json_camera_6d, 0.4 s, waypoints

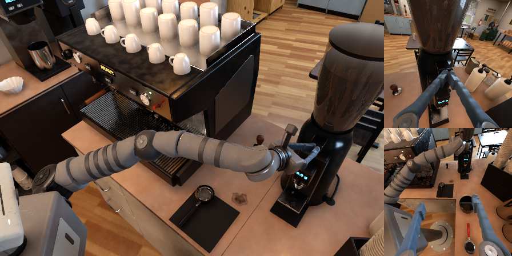R -122 297 458, 40 -7 91, 88 32 -36, 124. L 381 69 843, 84 -10 54, 48 60 -63, 0. Camera 1969, -6 -70 -71
{"right": {"position": [-0.122, 0.297, 0.458], "rotation": [0.269, -0.944, -0.192, 0.876, 0.323, -0.358], "gripper": 0.124}, "left": {"position": [0.381, 0.069, 0.843], "rotation": [0.264, -0.790, -0.553, 0.482, 0.605, -0.634], "gripper": 0.000}}

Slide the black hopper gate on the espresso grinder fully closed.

{"right": {"position": [-0.122, 0.297, 0.458], "rotation": [0.269, -0.944, -0.192, 0.876, 0.323, -0.358], "gripper": 0.124}, "left": {"position": [0.390, 0.061, 0.849], "rotation": [0.262, -0.789, -0.555, 0.482, 0.606, -0.633], "gripper": 0.000}}
